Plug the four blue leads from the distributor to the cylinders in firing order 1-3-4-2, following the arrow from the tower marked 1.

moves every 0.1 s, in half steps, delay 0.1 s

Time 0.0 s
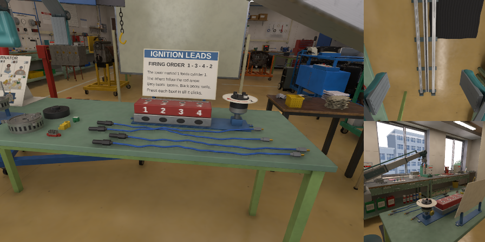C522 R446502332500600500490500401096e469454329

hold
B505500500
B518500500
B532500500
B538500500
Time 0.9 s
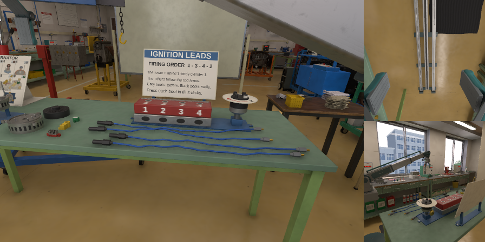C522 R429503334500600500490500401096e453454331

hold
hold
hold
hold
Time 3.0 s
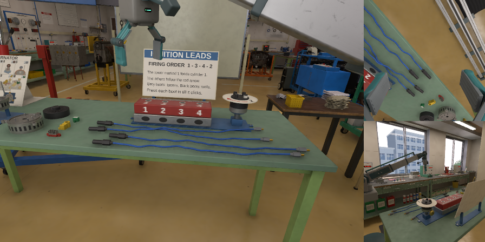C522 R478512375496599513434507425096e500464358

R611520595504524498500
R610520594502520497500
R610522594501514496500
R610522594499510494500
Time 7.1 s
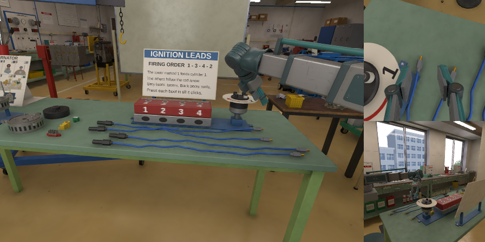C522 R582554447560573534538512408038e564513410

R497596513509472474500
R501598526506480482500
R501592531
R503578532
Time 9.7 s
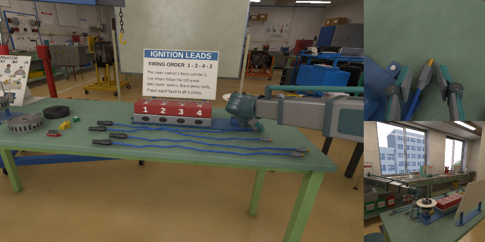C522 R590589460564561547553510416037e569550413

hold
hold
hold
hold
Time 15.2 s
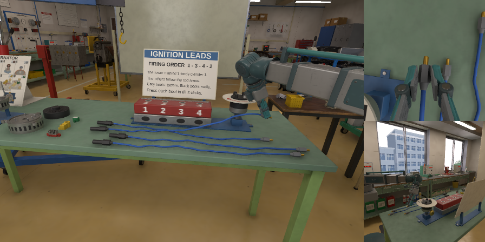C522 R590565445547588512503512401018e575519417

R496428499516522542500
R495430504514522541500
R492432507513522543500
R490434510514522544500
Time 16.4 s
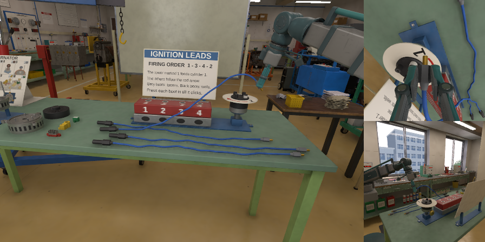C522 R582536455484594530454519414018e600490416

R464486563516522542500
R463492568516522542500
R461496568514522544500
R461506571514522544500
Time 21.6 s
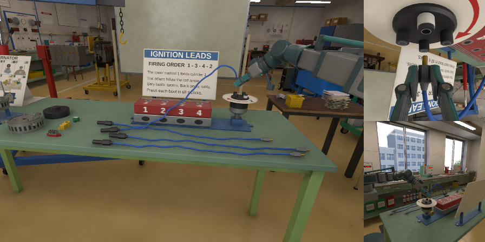C522 R568543480449565557427502432018e605509424

R500500500513494503500
R501500498508498503500
hold
hold
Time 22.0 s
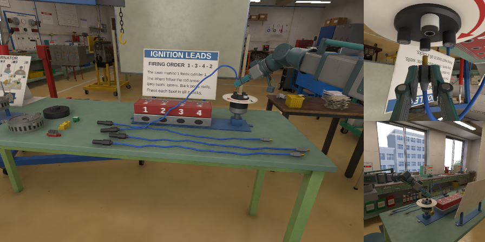C522 R568543480447560560429506430018e606512422

hold
hold
hold
R500506500
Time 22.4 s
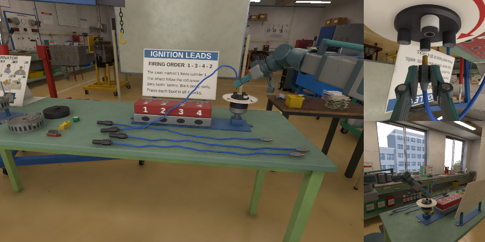C522 R568543480447560560429506430018e607512422

R500512500
R500516500
R500518500
R500516500
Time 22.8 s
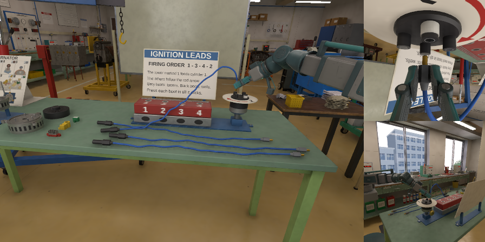C522 R568545480447560560429506430018e607514422

R500514500
hold
hold
hold
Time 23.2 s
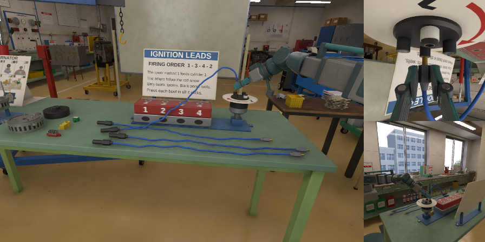C522 R568546480446559560428506430018e607515422

hold
hold
hold
R500506500
hold
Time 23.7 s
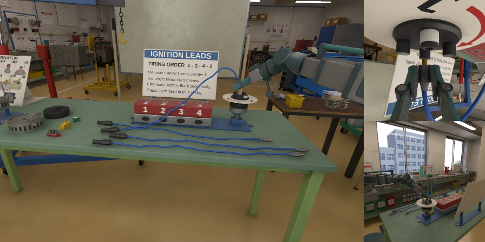C522 R568547480446559560429506430018e607516422

hold
R500510500
R500516500
R500524500
R500524500
hold
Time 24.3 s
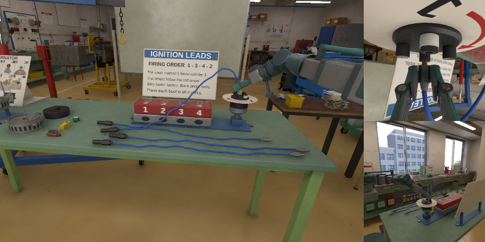C522 R568548480446559560428506430018e607517422

hold
R500510500
R500504500
R500500500
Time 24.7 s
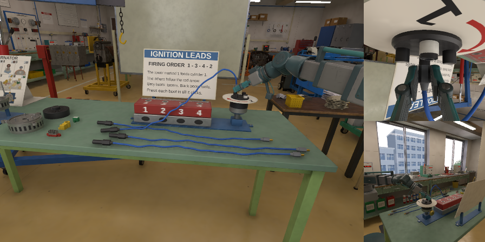C522 R568550480446559560428506430018e607518422

R500496500
hold
hold
hold
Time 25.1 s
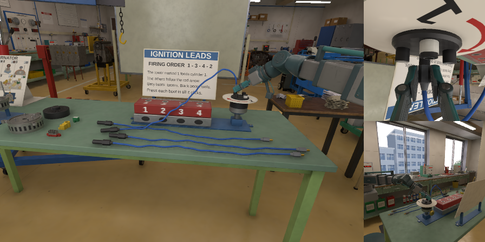C522 R568549480446560560429506430018e607517422

R500496500500500500513
hold
hold
hold
hold
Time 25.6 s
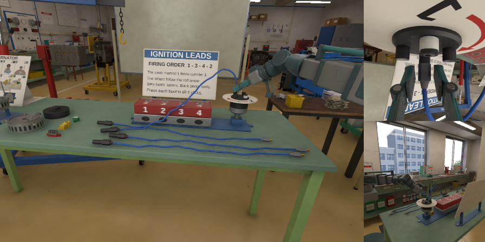C522 R568549480446560560429506430031e606517422

hold
R504498495
R510492490
R516480479
R523470467
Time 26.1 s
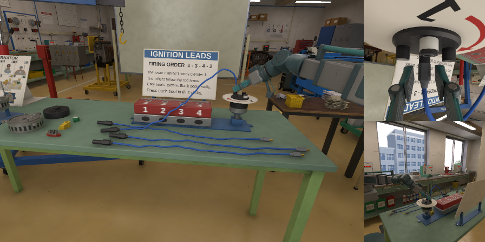C522 R569548479446560560429506430031e607517422

R514464448493506502500
R496464426485514503500
R468470413477520507500
R443480406471526508500
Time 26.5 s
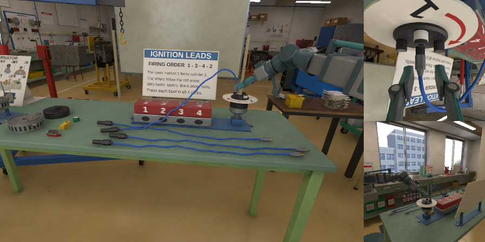C522 R571543472448561559427503432031e609512415

R428488407467528510500
R421492412464530511500
R419494421463532512500
R417498431463532512500
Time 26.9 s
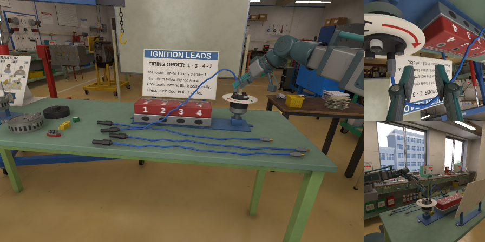C522 R561540457453569555418488445031e598506403

R414502442464532511500
R411506455464530511500
R410510466464530511500
R408510475465530513500
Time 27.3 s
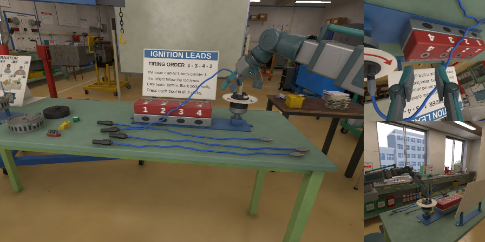C522 R547540446458577549410473465031e584502398

R409512484463532512500
R410514489463532512500
R409516494464532511500
R411516498464530511500
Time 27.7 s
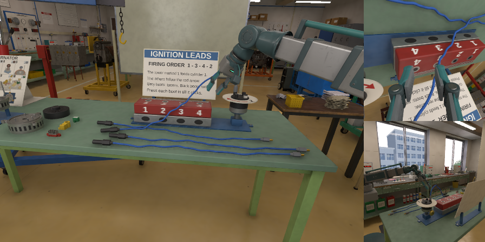C522 R532542443460583540408462488031e569501401

R413516502464530511500
R414516507465530513500
R414518510465530513500
R415518513463530512500
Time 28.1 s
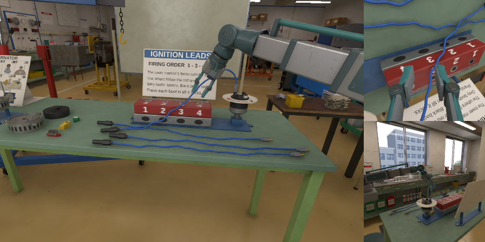C522 R517545443461587529411456512031e556500408

R416518514464532511500
R415518516464532511500
R413518515464532511500
R412518516464530511500
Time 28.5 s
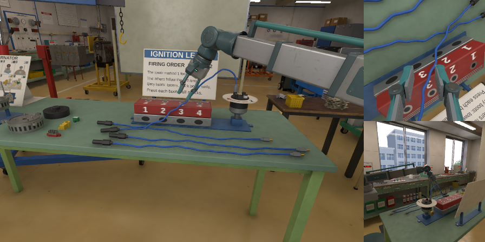C522 R503548446460590519418456537031e543501417

R412520516466530512500
R412520516466530512500
R412522516465532513500
R409522516463532512500
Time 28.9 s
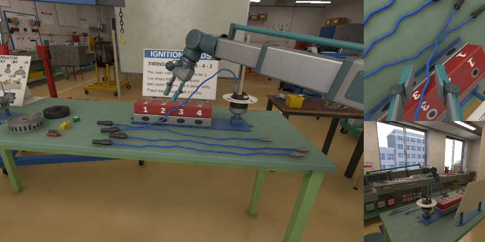C522 R489551448456590508429460559031e531504426

R408524515463530512500
R406528514464530511500
R402532513466530512500
R400536512466532512500
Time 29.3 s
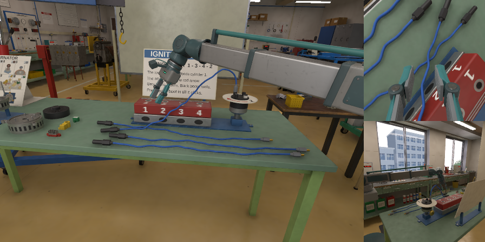C522 R474555451451587498444470577031e519508434

R399544511466532512500
R397552510463532512500
R395562506464530511500
R394574500466530512500
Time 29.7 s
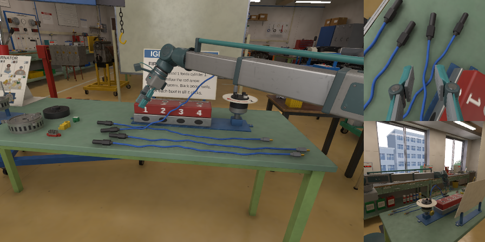C522 R457562453445583490461484590031e507516441

R404578494473524509500
R423578492481518508500
R448560493489510504500
R472536494
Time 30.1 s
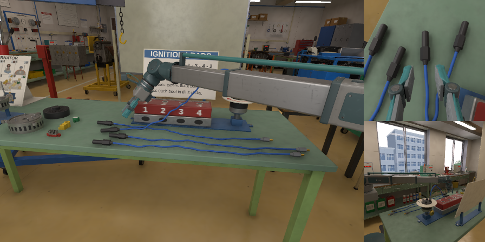C522 R441574452439578485475498597031e495530444

hold
hold
hold
hold
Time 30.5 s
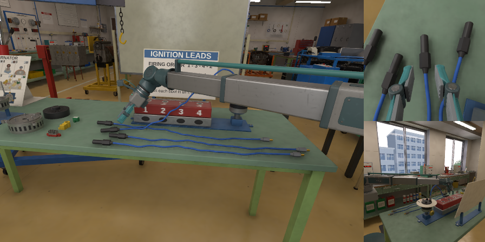C522 R438579452438577485477500597031e492534444

R488508499
R476518495
R463532492
R460542492
R469544494
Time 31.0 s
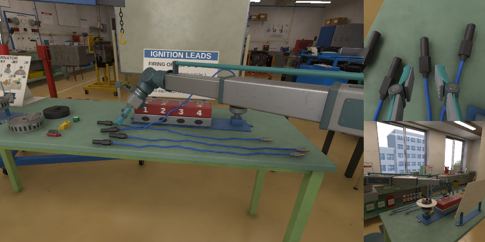C522 R435581451438577485477500597031e489536443

R480542497
R490536497
R497526498
R498516499
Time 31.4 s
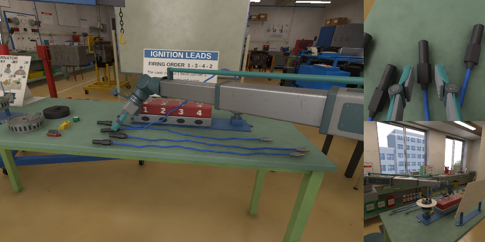C522 R431588450438577485477500597031e485543443

R500506500
hold
hold
R500500500500500500469
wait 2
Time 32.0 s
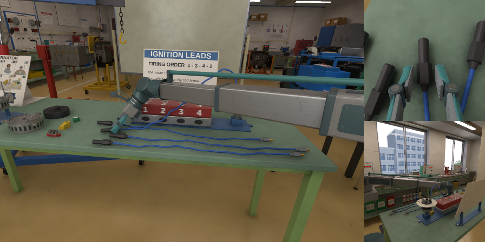C522 R430590450438577485477500597031e485544443

hold
hold
hold
R500498500
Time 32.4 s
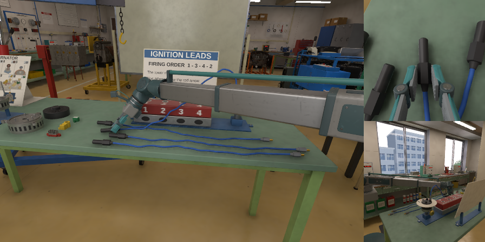C522 R430590450438577485477500597019e485544443

R503488500
R506476499
R513454500501500498500
R518434499504498495500
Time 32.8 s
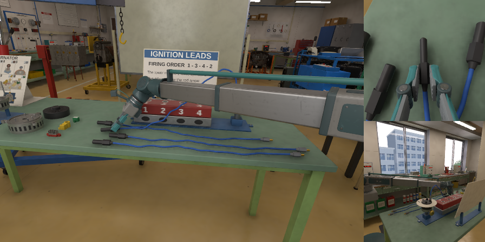C522 R431589450437577485477500597015e485543443

R528412499511494486500
R537398501517490478500
R548392504523486470500
R555396507524484465500
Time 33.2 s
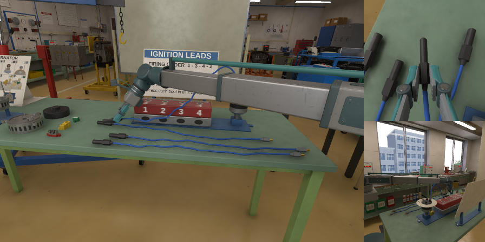C522 R435576450443581487474497596015e486530441

R564408511526482462500
R572420517526482462500
R579432522526482462500
R582442525526484462500
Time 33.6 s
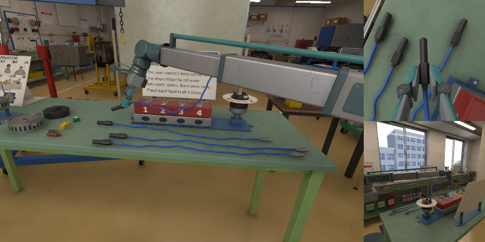C522 R445560452461592495463489592015e486510439

R586456525526484462500
R588466527529482462500
R588476529529482462500
R590482531529482462500
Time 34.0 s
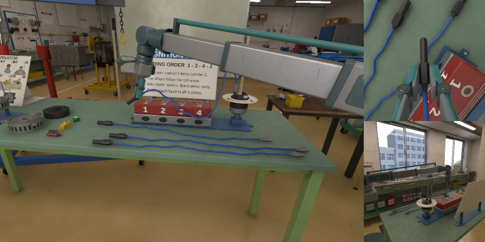C522 R458552456480598506452485586015e489500436

R590488531526484462500
R590492531526484462500
R589494532526484462500
R590494534528482463500
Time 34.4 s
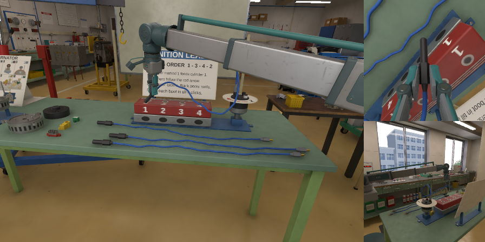C522 R473550461500598521440483578015e492498433

R590494534529482462500
R593494533528482461500
R595492534526482462500
R597492534526482462500
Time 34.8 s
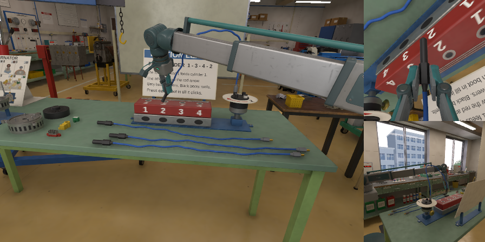C522 R488549466517591537429486569015e497500429

R602492538528482463500
R607494538528484463500
R611498542528484463500
R613506543527484465500
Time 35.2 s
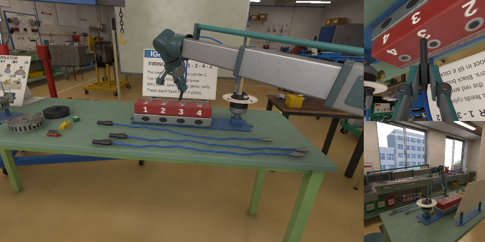C522 R505548472531580552420492560015e506505426

R597522541522486471500
R573534536517490478500
R543532523
hold
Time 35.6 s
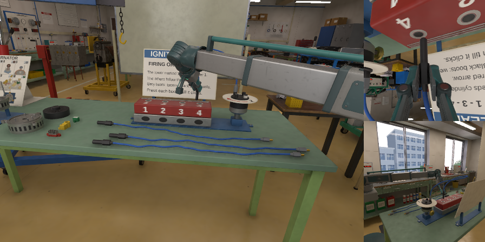C522 R521550479539566564415499553015e517515425

hold
hold
hold
hold
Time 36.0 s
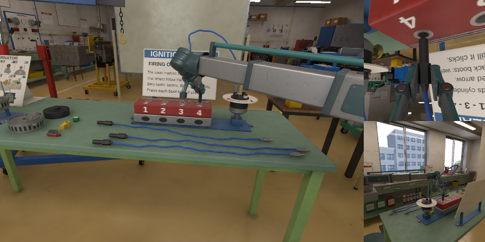C522 R524553480540564566414500552019e519518426

hold
hold
R500504500
R500510500
